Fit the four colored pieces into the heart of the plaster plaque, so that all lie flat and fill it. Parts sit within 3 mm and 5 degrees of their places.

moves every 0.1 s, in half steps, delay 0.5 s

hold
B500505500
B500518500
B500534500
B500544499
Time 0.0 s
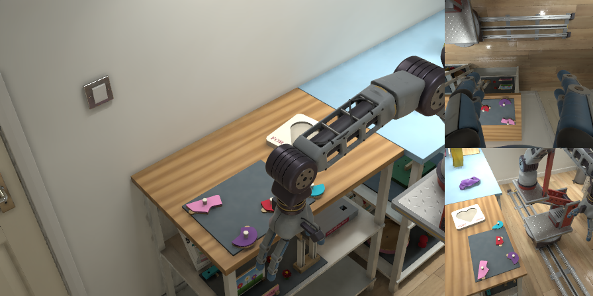C540 R519746448500600500421500439126t518426647i518574647m482574647r482426647e596678504

B500543499
B500531500
B500514500
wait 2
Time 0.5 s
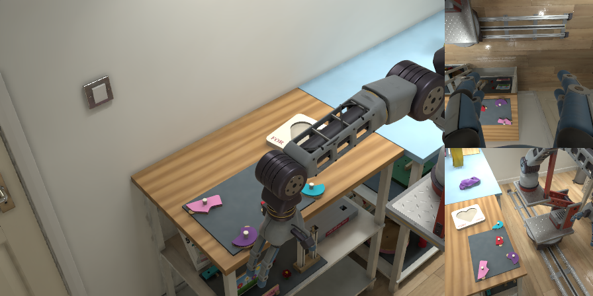C540 R512746443499600500421500439126t518426647i518574647m482574647r482426647e591678499

hold
hold
hold
R492506512t500502500i500499500m500499500r500501500
R481514527500502500500t500505500i500495500m500495500r500505500
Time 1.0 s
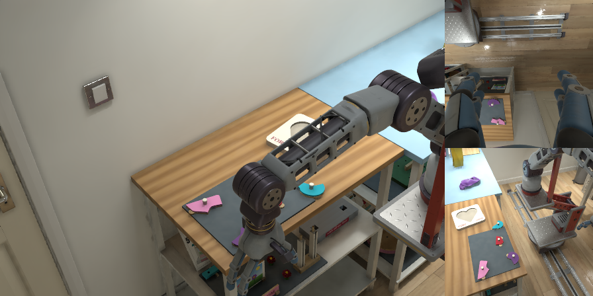C540 R503745436500600500421500439126t518426647i518574647m482574647r482426647e580678491

R463526549500504500500t500508500i500492500m500492500r500508500
R452534567500504500500t500510500i500490500m500490500r500510500
R447540582500506500500t500510500i500490500m500490500r500510500
R451542587500506500500t500508500i500490500m500490500r500510500
R459544596500506500500t500506500i500489500m500489500r500511500
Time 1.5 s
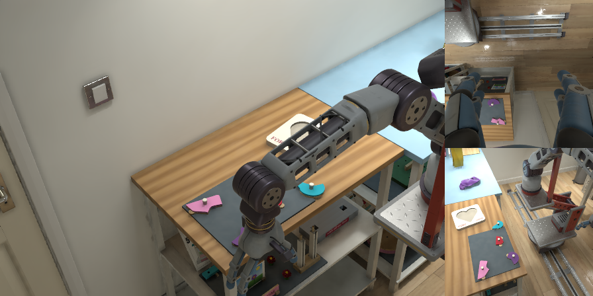C540 R502746438500600500421500439126t518427647i518573647m482573647r482427647e580678492

R467544599500506500500t500505500i500489500m500489500r500511500
R478542602499506502500t500505500i500489500m500489500r500511500
R488540603499506502500t500507500i500489500m500489500r500511500
R502538606502506501500t500508500i500489500m500489500r500511500
R511538604502506501500t500508500i500489500m500489500r500511500
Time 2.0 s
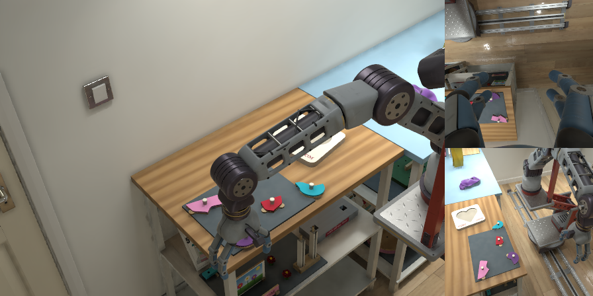C540 R490756458500600500418500442099t518442647i518557647m482557647r482443647e574679499

R522536603500506500500t500508500i500489500m500489500r500511500
R528534603500506500500t500508500i500494500m500494500r500506500
R533532603500506500500t500509500i500495500m500495500r500505500
R534532603502506501500t500509500i500495500m500495500r500504500
R534532603503506499500t500503499i500499499m500499499r500501499
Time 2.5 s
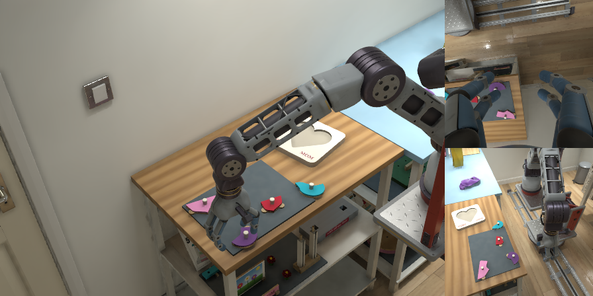C540 R487767485500600500415500447072t518452647i518541647m482541647r482459647e572675512

R534532603501506498500t500509498i500485496m500485496r500515496
R534532603500506500500t500502500i500499500m500499500r500502500
R534532603500506500500t500504501
R535534601t500501501
R535534601502506501500
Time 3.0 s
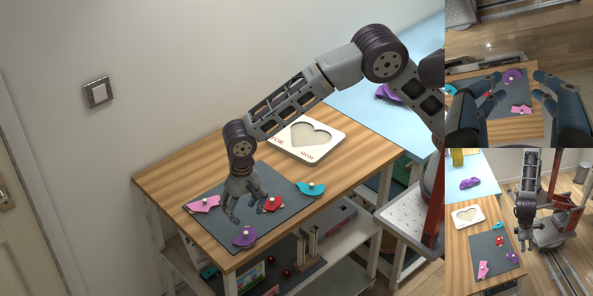C540 R495776513499600500412499452049t518466647i518531647m482531647r482469647e576668525

R533536601502506501500
R531540596501506498500
R528544584501506498500
R526544571
R517544552502502501500
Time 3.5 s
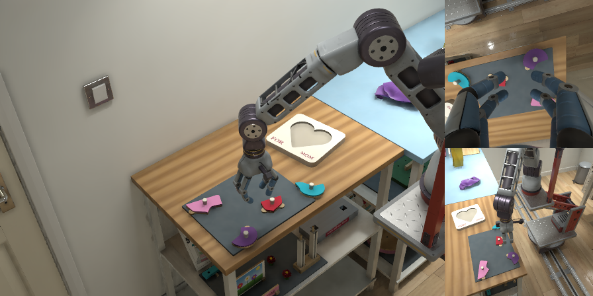C540 R504785540500600499410499456042t518471647i518529647m482529647r482472647e579665538

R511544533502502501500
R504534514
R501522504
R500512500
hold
